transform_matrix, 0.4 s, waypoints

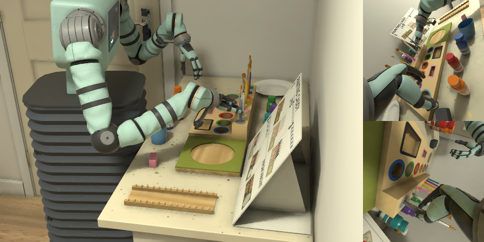R 506 -126 114, 88 8 -46, -9 100 0, 3, tips 13 27 105, 13 48 106, 5 37 56. L 336 146 137, 0 0 -100, -68 73 0, 58, tips 13 -4 105, 17 -76 106, 3 -74 105. Base. Camera 425 -1572 780, -7 90 -44, 100 6 -3
right matrix: -0.462 -0.094 0.882 0.506 -0.047 0.996 0.082 -0.126 -0.886 -0.003 -0.465 0.114; gripper: 0.003; thumb: 0.013 0.027 0.105; index: 0.013 0.048 0.106; middle: 0.005 0.037 0.056
left matrix: -0.729 -0.684 -0.001 0.336 -0.684 0.729 0.004 0.146 -0.002 0.004 -1.000 0.137; gripper: 0.058; thumb: 0.013 -0.004 0.105; index: 0.017 -0.076 0.106; middle: 0.003 -0.074 0.105
base: 0.000 0.000 0.000

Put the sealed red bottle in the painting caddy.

right matrix: -0.468 -0.094 0.878 0.490 -0.046 0.996 0.082 -0.139 -0.882 -0.002 -0.471 0.123; gripper: 0.012; thumb: 0.013 0.022 0.105; index: 0.012 0.056 0.106; middle: 0.005 0.037 0.059
left matrix: -0.897 -0.442 0.000 0.308 -0.442 0.897 -0.001 0.069 0.000 -0.001 -1.000 0.136; gripper: 0.042; thumb: 0.013 -0.012 0.105; index: 0.017 -0.066 0.106; middle: 0.003 -0.065 0.106
base: 0.001 0.001 -0.001
